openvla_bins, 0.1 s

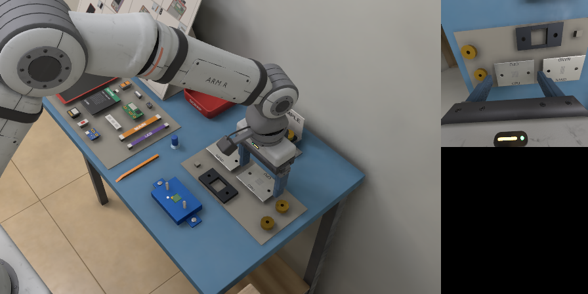R 80 55 947, -1 65 76, -64 -59 50, 88. Camera 792, 0 -65 -76

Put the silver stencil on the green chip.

128 129 128 129 128 127 203
